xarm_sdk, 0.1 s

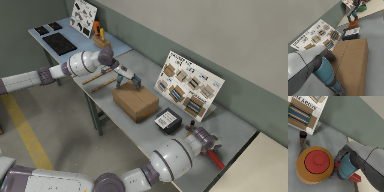R 979 -595 31, 0 0 -100, 98 -19 0, 16, tips 21 38 153, 29 74 154, 5 75 154. L 883 8 123, 2 -1 -100, -71 70 -2, 112, tips 21 8 153, 30 -124 154, 6 -124 154. Base. Camera 361 -809 1009, 44 55 -71, 78 -63 0
right.set_servo_cartesian([979.3, -595.4, 30.6, -180.0, 0.1, 79.3])
right.set_gripper_position(116)
right.move_thumb(21.3, 38.0, 152.7)
right.move_index(29.4, 74.2, 154.1)
right.move_middle(5.5, 75.0, 154.2)
left.set_servo_cartesian([882.6, 8.1, 122.7, -178.7, 0.4, -134.4])
left.set_gripper_position(799)
left.move_thumb(21.3, 8.2, 153.3)
left.move_index(30.1, -124.3, 154.2)
left.move_middle(5.5, -123.7, 154.0)
base.move(0.0, 0.0, 0.0)

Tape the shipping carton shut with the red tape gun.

right.set_servo_cartesian([983.2, -595.9, 31.6, -180.8, 0.6, 79.8])
right.set_gripper_position(9)
right.move_thumb(25.3, 72.9, 138.7)
right.move_index(29.4, 51.2, 145.1)
right.move_middle(6.5, 63.0, 149.2)
left.set_servo_cartesian([884.9, 10.0, 112.9, -178.6, 0.2, -134.2])
left.set_gripper_position(695)
left.move_thumb(20.4, 2.8, 153.6)
left.move_index(30.2, -124.4, 154.2)
left.move_middle(5.4, -119.2, 155.0)
